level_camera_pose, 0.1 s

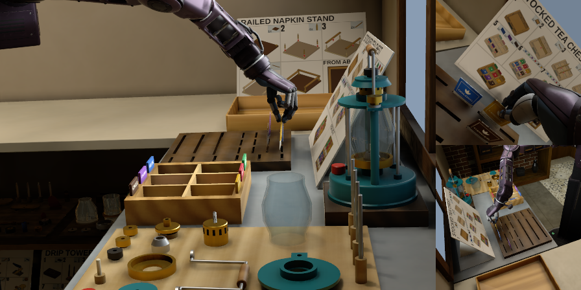R 127 345 1621, -1 100 0, 100 1 -9, 0, tips 13 32 105, 20 44 106, 5 43 106, -8 34 53, -17 32 47. Base. Camera 1263, -1 24 97, 100 6 0
R532586655499600500600501491000t500500500i500500500m500500500r500500500l500500500 B500500500

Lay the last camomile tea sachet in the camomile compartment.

R530577652498600500600502491000t501509497i499495498m500495498r500500499l500500499
